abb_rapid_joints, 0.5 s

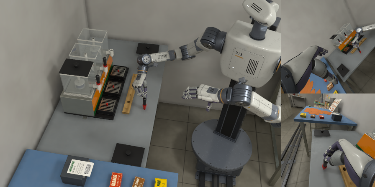R joints -28 28 48 106 82 -70 -19, 347 -483 127, 18 46 -87, 98 -13 14, 0, tips 15 42 124, 23 50 125, 6 51 125, -10 40 61, -21 40 55. L joints 84 7 -42 69 97 -82 -31, 573 -88 525, 0 -36 -93, 0 93 -36, 96, tips 15 12 123, 21 -106 124, 4 -106 125, -13 -107 122, -28 -104 102. Torso joints 688. Base. Camera 1471 165 1527, -59 -35 -73, -52 85 1
T_ROB_R: MoveAbsJ [-28.2,28.4,48.0,105.7,82.0,-69.8,-18.8], vmax, fine, tool0;
T_ROB_R: g_MoveTo 0.0;
T_ROB_R: Set_thumb [14.9,42.0,124.2];
T_ROB_R: Set_index [23.4,50.4,125.2];
T_ROB_R: Set_middle [6.2,51.1,125.1];
T_ROB_R: Set_ring [-9.7,40.1,61.2];
T_ROB_R: Set_little [-20.8,39.7,55.3];
T_ROB_L: MoveAbsJ [84.3,7.4,-42.0,68.8,96.6,-81.7,-30.5], vmax, fine, tool0;
T_ROB_L: g_MoveTo 96.0;
T_ROB_L: Set_thumb [15.0,12.0,123.1];
T_ROB_L: Set_index [21.1,-105.7,124.2];
T_ROB_L: Set_middle [4.0,-106.2,125.3];
T_ROB_L: Set_ring [-12.6,-106.9,121.5];
T_ROB_L: Set_little [-28.1,-104.4,102.2];
Set_torso [688.0];
Set_base [0.0,0.0,0.0];

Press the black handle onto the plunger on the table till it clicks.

T_ROB_R: MoveAbsJ [-31.3,33.6,43.1,114.6,67.3,-68.6,-18.8], vmax, fine, tool0;
T_ROB_R: Set_thumb [15.9,45.7,123.0];
T_ROB_R: Set_index [22.9,47.5,124.0];
T_ROB_R: Set_middle [6.5,49.4,123.8];
T_ROB_R: Set_ring [-9.8,40.9,60.2];
T_ROB_R: Set_little [-20.3,40.0,54.8];
Set_base [-0.2,-0.1,0.0];
